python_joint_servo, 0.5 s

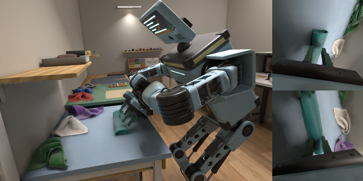R joints 103 36 -88 132 -154 83 1, 492 -72 803, 68 21 -70, 72 1 70, 27. L joints 115 31 -100 131 30 -87 12, 490 71 804, 69 -11 -71, 72 0 70, 27. Torso joints 309. Base. Camera 570 818 1162, -18 -95 -25, -98 19 -5
right.servo_j([1.794, 0.634, -1.543, 2.303, -2.688, 1.455, 0.017])
right.gripper.move(0.027)
left.servo_j([1.999, 0.541, -1.743, 2.281, 0.529, -1.526, 0.206])
left.gripper.move(0.027)
torso.move(0.309)
base.move(0.000, 0.000, 0.000)

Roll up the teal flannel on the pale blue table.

right.servo_j([1.877, 0.619, -1.416, 2.227, -2.278, 1.477, -0.057])
right.gripper.move(0.037)
left.servo_j([2.064, 0.549, -1.603, 2.201, 0.924, -1.498, 0.080])
left.gripper.move(0.037)
torso.move(0.310)
